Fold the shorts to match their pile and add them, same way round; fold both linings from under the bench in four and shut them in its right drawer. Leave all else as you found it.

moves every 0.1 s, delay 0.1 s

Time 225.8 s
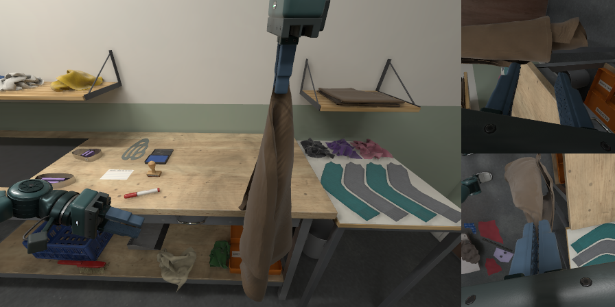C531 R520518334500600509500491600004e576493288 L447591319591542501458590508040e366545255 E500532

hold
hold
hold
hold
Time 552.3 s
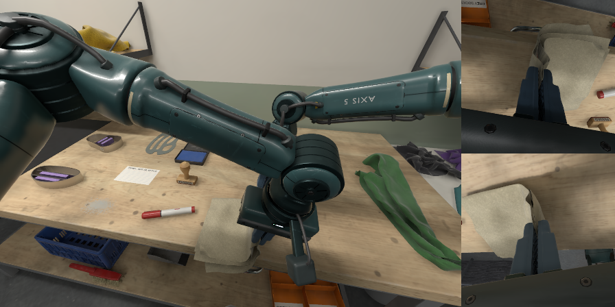C534 R515583332480597488597518483003e584511298 L510584303485597519403482518003e446509303 E500534

R487480506499500497500 L487480506500500497500
R487480505500500497500 L487481505499500498500
R487481505500500497500 L487481505499500497500
R487481506500500496500 L487481505499499497500
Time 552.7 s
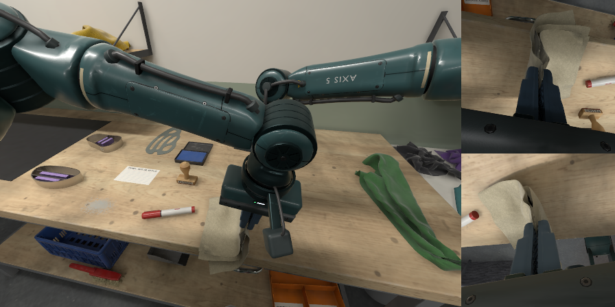C534 R510574335484598487598514483003e577507299 L505575306490598518403487518003e436506302 E500534

R487481506499500497500 L487481505499500497500
R488481505499501497500 L488481506499501497500e480493493
R492482507500503497500 L490481508500502497500
R495481508500504497500 L492481509500503498500
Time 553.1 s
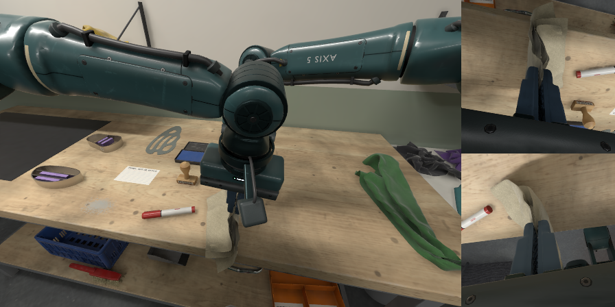C534 R504566337489598486598509482003e568504300 L499567308495598517402492519003e427503299 E500534

R497481508499504497500 L492482509499504498500
R497481508499504497500 L492482509499505497500
R496482508500505497500 L492482508499505497500
R496484506500504498500 L493484507499504498500
